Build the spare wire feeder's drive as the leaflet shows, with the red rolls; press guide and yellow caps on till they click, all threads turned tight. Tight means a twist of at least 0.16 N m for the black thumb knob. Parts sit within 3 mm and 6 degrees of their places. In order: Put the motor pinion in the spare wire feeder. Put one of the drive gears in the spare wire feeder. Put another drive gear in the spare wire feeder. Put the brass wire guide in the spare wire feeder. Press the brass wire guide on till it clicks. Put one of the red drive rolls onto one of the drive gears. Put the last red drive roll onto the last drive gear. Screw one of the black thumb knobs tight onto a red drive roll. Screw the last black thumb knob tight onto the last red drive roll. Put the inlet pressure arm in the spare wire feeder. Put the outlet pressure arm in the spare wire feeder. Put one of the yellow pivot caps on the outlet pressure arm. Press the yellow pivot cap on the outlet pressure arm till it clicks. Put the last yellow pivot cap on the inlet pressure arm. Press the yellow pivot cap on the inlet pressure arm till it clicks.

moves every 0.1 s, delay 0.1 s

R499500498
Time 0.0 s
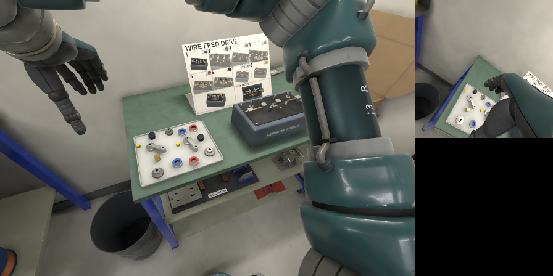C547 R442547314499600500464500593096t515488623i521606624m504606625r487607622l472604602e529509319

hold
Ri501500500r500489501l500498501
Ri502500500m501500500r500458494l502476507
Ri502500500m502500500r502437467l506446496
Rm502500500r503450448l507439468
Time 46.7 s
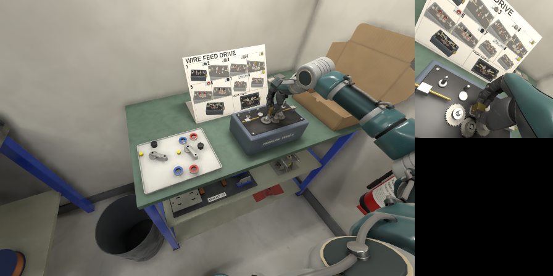C547 R563608391500600500476500597009t515534625i524557626m507559625r490543556l478542551e605570293

R499504499e500497501
R500504499e500499500
R500503498
R499503498
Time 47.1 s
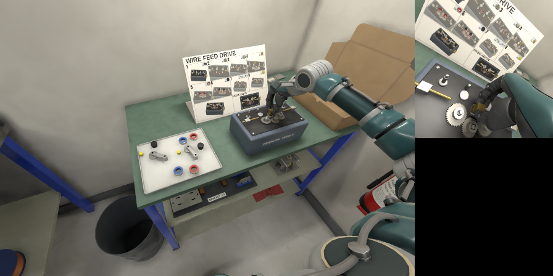C547 R563610391500600500476500597009t515534625i524557626m507559625r490543556l478542551e605569293

hold
hold
R499501499t502506498i499497499m500497499
R499500499t501500500i500501500m500500501
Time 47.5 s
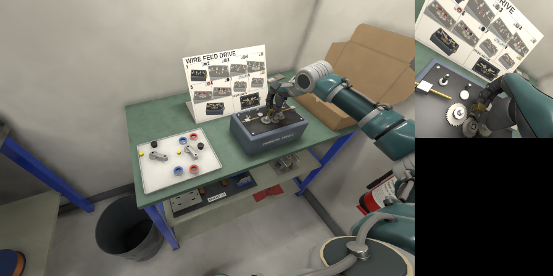C547 R563610391500600500476500597009t515534625i524557626m507559625r490543556l478542551e605569293

Rt500499500m500501500
R499499498t500499500i500502500m500502500
R499495498t500499500i500502500m500503500
R500490498t500498500i500503500m500503500
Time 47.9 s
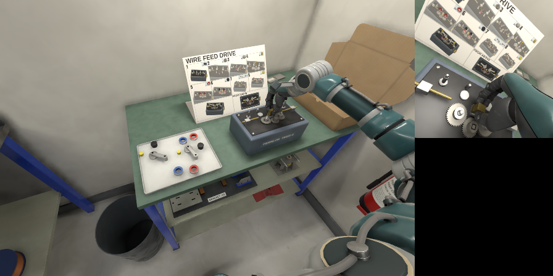C547 R563610391500600500476500597014t515531625i524559626m507561625r490543556l478542551e605570293

R499487499t500497500i500503500m500503500
R499488499t500498500i500504500m500501500r500499501l500499501
R498492499t500500499r500497503l500500503
Rt500501500r500498506l501498505
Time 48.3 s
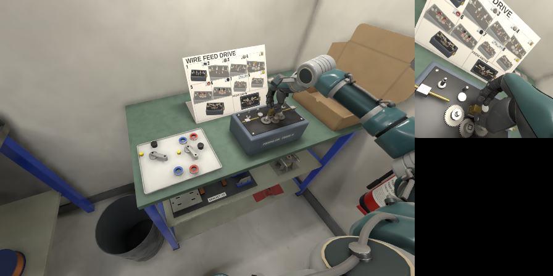C547 R563606391500600500476500597019t514529625i524563626m507563626r490542557l478541552e605569293

Rr500499504l500499503
Ri499500500r500500503
Rr500500502l501499503
Rt500506500i500494500m500494500r500500505l501499504
R500499498
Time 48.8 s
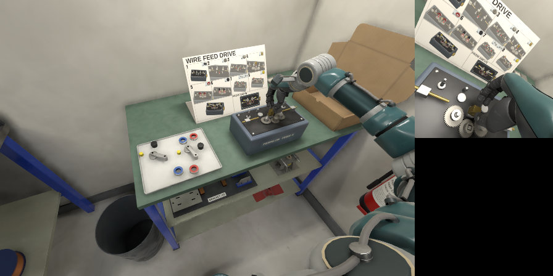C547 R563605391500600500476500597019t515530625i523564626m507563626r490540562l478540556e604569293

Rt500506500i500493500m500494500
Rt500506500i500493500m500494500
Rt500506500i500493500m500494500
Rt500506499i500494499m500495499
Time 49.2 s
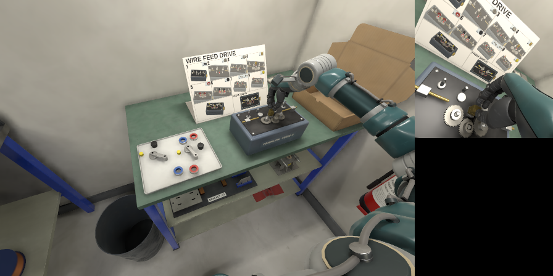C547 R563605391500600500476500597004t515537625i524556626m507556626r490540566l479539559e605569293

Rt501505499i499495499m499497499r500500499
Rt501510497i498494498m499495498r500500498l500500498
R499500499t501509497r500500497l501500497
Rt501504499i500498499m500498499r500500497
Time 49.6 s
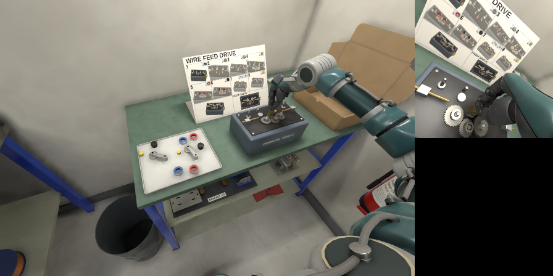C547 R563605391500600500476500597000t515542624i524550626m506551625r490540565l479539559e605569293

R499501499t501503499m500498499r500500497l500500498
R499503498r499501498l500501499
R499505498t500504499i499498499l500501499
R500506498t501507498i499497499m500497499
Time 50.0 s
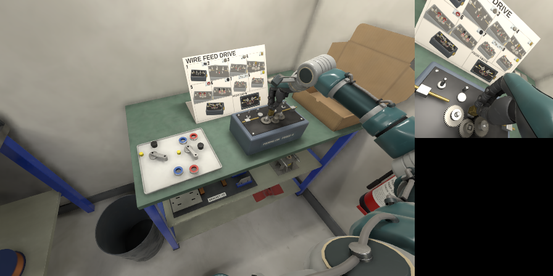C547 R563606391500600500476500597000t515542624i524550625m506551625r490540562l479539556e605569293

R500508499t501513495i498494498m499494497r500501499l500500499
R499511499t502516494i498492497m499492496r500501498l500501498
R499513499t502514494i498493497m499493496r500501497
R499515500t501512495i498494497m500494497l500501498
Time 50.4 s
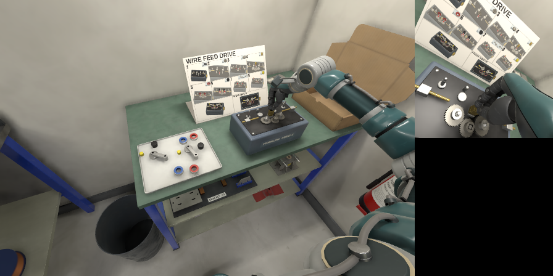C547 R563606392499600501476499597000t515544624i524550625m506550625r490542561l479540555e605569294

R499501501500500500500t502513495r500501498
R499501500499500499500t502516494i497493497m500493496r500501498l500500498
Rr500501498
hold
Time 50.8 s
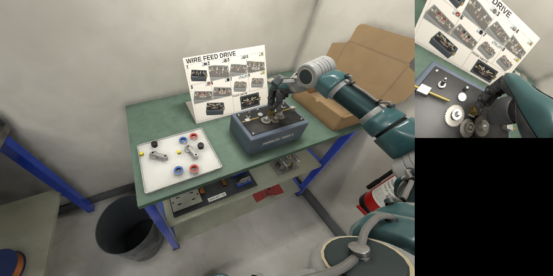C547 R563606392499600501476499597000t515544624i524550625m506550625r490543558l478541552e605569293

Rt502514494
Rm499493497
hold
Rt502512495i499493497m499494497r500500499l500501499
Rt502511496i499494498m500495497
R496495497500501500500t501507497i499497499m500498498
R491486494500503500500t500491501i500511502m501512501r500500503l501498503
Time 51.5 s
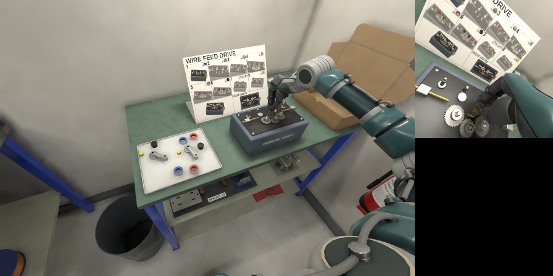C547 R563607391500600500476500597000t515544624i524550625m506550625r490543556l478542551e605569293

R479482487500506500500t500473502i501526501m501529502r500498507l501498506
R464486477500511500500t500468501i501529500m501531501r500498506
R453494470500515500500i499517499m500521499l500499503
R449498468500517500500i499511499r500500502l500500502
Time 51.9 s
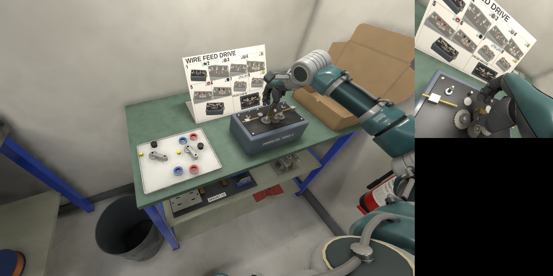C547 R556602387500600500485500599037t515522625i525572627m507575627r490541562l478540556e604569294

R449500468500517500500r500500502
R450501468500516500500t500498500r500500502l500500502
R450505468499516499500r500500502
R451510468499517499500
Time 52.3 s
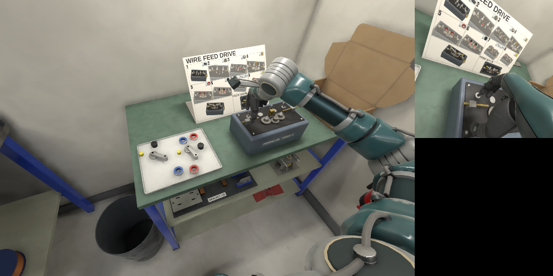C547 R536602374499600501508499600057t515511624i524583626m507583625r490541564l478540558e598575300

R451517469499517500500r500499501l501500501e461525525
R453522470500516500500r500499501
R456525472500516499500
R459527474499515499500e462515518
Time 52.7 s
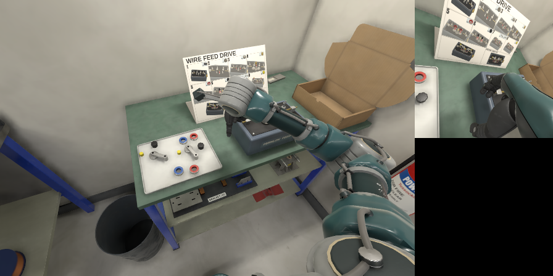C547 R517608362499600500531500595058t515510625i524583626m507583625r490540566l479539559e583586310

R460528475499515500500e470487524
R462528475500515500500e472468529
R462529475500516500500e465467529
R463532475499516500500e457477524
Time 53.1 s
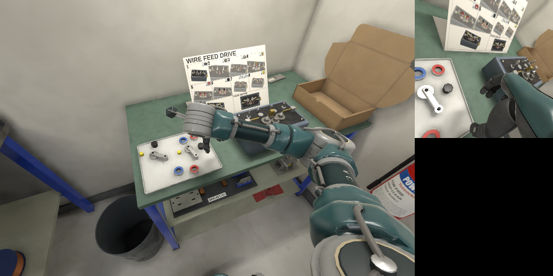C547 R500619352500600500550500586058t515510625i524583626m507583625r490540566l479539559e569584319

R465533477500516500500e455487518
R475531482500512500500e465494511
R485525489500508500500e478499505
R494515495e491500502
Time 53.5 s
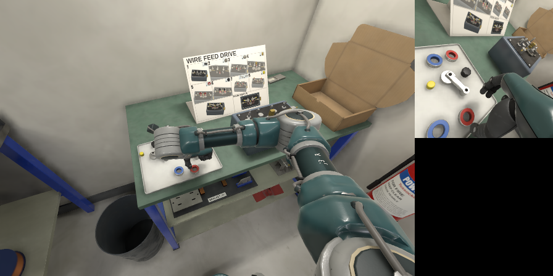C547 R487632344500600500567500574058t515510625i524583626m507583625r490540566l479540559e552578327

R498505497
hold
hold
R499501499
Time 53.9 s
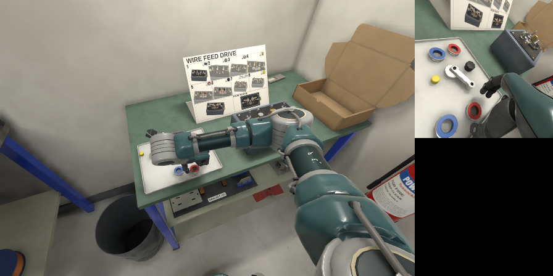C547 R486636343500600500569500572058t515510625i524583626m507583625r490540566l479540559e550578328

R499508499t500505500i500495500m500495500e499497501
R499516498e497495502
R499516498m500495500
R499511498t500504500i500495500m500495500
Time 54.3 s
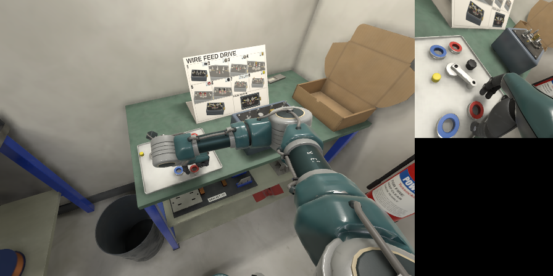C547 R486639343500600500569500572051t515514625i524579626m507580625r490540566l479540559e549577328

R499505499t500504500i500494500m500495500
Rt500504500i500494500m500495500
Rt500504500i500494500m500495500
Rt500504500i500494500m500495500
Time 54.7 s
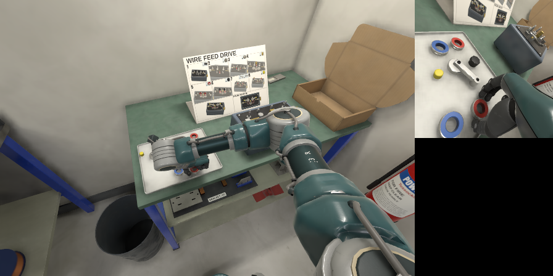C547 R485642343500600500569500572041t515518625i524574626m507574625r490540566l479540559e548577328

Rt500504500i500493500m500495500
Rt500505500i500493500m500495500
Rt500500499i500498499m500495500
Rt500506499i499496499m499498499
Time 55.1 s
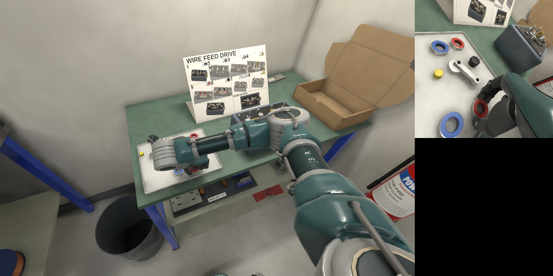C547 R485642343500600500569500572033t515521625i524568626m507568625r490540566l479540559e548577328

Rt501516497i499492498m499495498r500500498l500500498
Rt502525494i498489497m499492497r500500497
Rt502525493i498487496m500491496r500500497l501500497
Ri498486496m500489496r500500497
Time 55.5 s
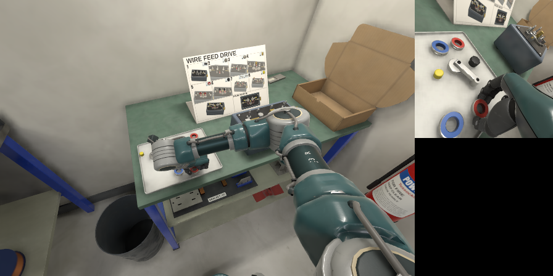C547 R485642343500600500569500572030t515523624i524567626m506567625r490540564l479540558e548578328

Rr500500497l501500498
R502494499t502521495i499487497m500490497r500500497l500500498e502491502
R505482502500499500500t501519495i499488497m500491497r500500497l500500498e506479504
R514470507500495500500t501518495i498489497m500492497r500500497l500500498e519470503
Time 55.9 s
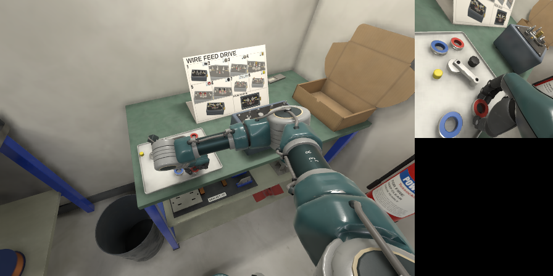C547 R486641343500600500569500572029t515523624i525567626m506567625r490540560l479540555e548577328

R525464513500491500500t501517496i498490497l500501498e536470498
R536463518499487500500t502516496m500493497r500501498l500501498e550472491
R540464520499486500500i498491498m500493498e556473485
R541465521500485500500t502516497m500494498l500501499e554473480
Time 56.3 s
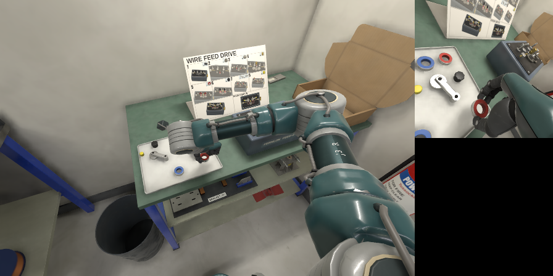C547 R497627349500600499559501581030t515522624i524567626m507567625r491540558l479541552e561565328

R541466521500486500500r499501499l500501499
R541467522500486500500t501515497
R542467522500486500500r500501499
R543469522501485500500r500502499
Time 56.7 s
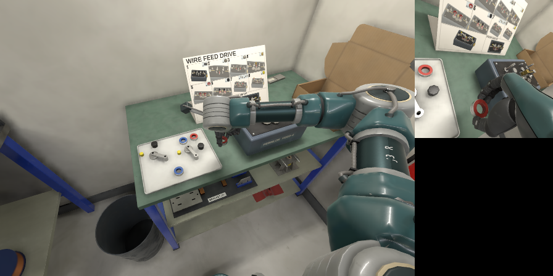C547 R514614358500600499541501591030t515522625i524567626m507567625r490541557l478542551e582556318

R545473523501485500500
R547478524500485500500
R549484525500486500500
R550490526500486501500
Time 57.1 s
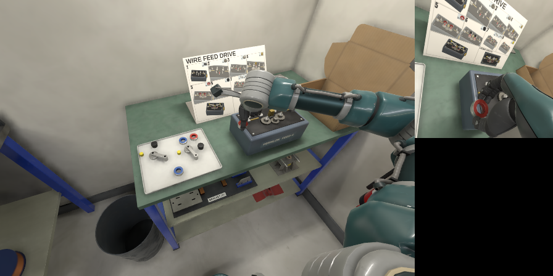C547 R532604368500600499521501598030t515522625i524567626m507567625r490543556l478542551e598553304

R551495526501485501500
R551497526501485500500
R551499526501485500500
R550501525500486500500
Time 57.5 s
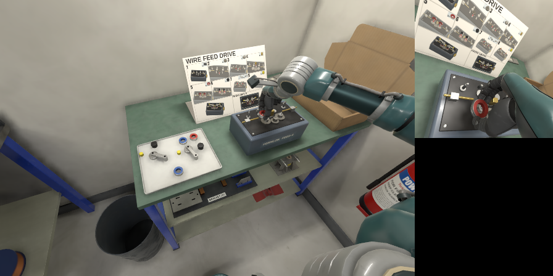C547 R553602379500600499501501600030t515522625i524567626m507567625r490543556l478542551e607554292

R549502524501486500500
R539506520501488500500
R525514512501492500500
R510515504501496499500
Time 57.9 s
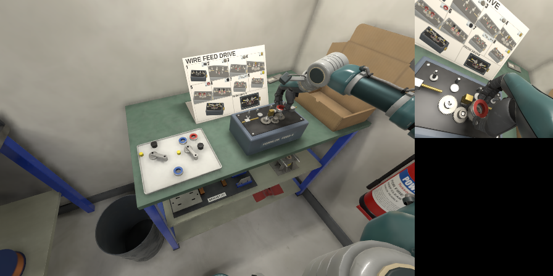C547 R571604388499600499483500599030t515522625i524567626m507567625r490543556l478542551e609555288

R503508500
hold
R499499498500500500500
hold
hold
